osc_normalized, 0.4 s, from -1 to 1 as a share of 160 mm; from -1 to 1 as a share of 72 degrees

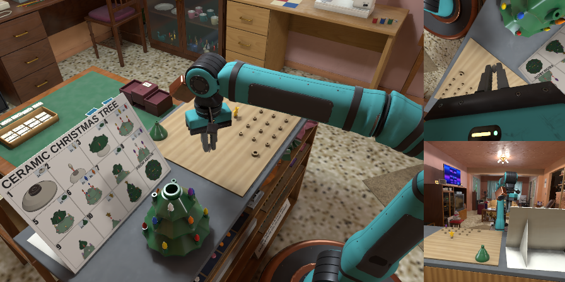R 504 -1 200, 0 -1 -100, 72 69 -1, 11. Camera 227 590 812, 31 -67 -67, -91 -41 -1

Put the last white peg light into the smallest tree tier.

[0.163, 0.524, 0.130, 0.000, -0.002, -0.078, 0.85]
